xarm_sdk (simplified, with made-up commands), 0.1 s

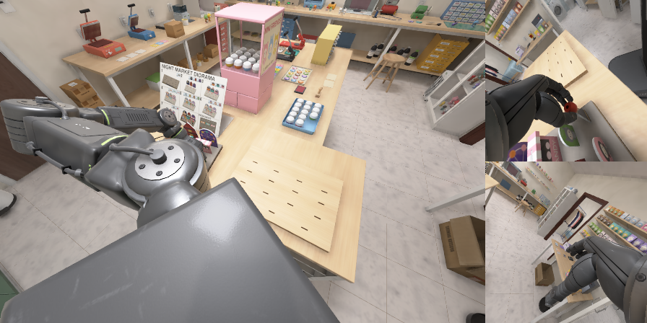R 479 -350 1312, 39 0 -92, 92 0 39, 81, tips 13 -10 103, 18 89 104, 3 90 105, -11 90 102, -24 88 86. L 154 516 918, 1 0 -100, -59 81 -1, 18, tips 12 -23 105, 21 -54 105, 5 -54 105, -8 -36 47, -18 -35 43. Base. Head 57 54. Camera 90 62 1473, 32 50 -80, 84 -55 0
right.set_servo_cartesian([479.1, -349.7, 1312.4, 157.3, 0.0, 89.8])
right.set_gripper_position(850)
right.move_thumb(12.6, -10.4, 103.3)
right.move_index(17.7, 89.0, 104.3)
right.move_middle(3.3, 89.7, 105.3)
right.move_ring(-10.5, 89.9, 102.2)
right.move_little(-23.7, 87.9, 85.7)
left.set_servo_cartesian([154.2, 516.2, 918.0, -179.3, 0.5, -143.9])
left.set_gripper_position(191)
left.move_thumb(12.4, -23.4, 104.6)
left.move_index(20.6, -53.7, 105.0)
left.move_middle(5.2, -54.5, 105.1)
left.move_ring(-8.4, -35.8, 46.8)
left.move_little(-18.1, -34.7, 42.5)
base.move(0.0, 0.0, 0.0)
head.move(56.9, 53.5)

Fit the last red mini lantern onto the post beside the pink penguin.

right.set_servo_cartesian([479.2, -349.7, 1312.5, 157.4, 0.0, 89.8])
right.move_thumb(12.5, -10.3, 103.3)
right.move_ring(-10.6, 89.9, 102.2)
left.set_servo_cartesian([154.2, 516.8, 919.2, -179.3, 0.4, -143.8])
left.set_gripper_position(227)
left.move_thumb(12.4, -21.4, 104.7)
left.move_index(20.5, -56.4, 105.1)
left.move_middle(5.8, -57.2, 105.1)
left.move_ring(-8.6, -36.0, 46.5)
left.move_little(-17.6, -34.3, 42.8)
head.move(56.8, 53.5)
